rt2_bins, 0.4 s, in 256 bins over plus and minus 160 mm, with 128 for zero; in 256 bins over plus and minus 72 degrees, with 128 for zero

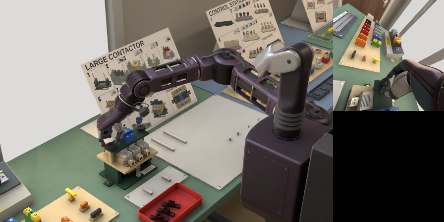R 540 114 131, -1 0 -100, 51 86 0, 9, tips 11 24 104, 14 55 105, 5 36 59, -8 33 53, -17 32 48. Base. Camera -394 896 979, 58 -63 -52, -74 -67 -1

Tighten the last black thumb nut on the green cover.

0 128 128 127 127 128 47 255 128 128 128 128 127 128 128 128 127 128 128 127 128 128 126 128 128 128
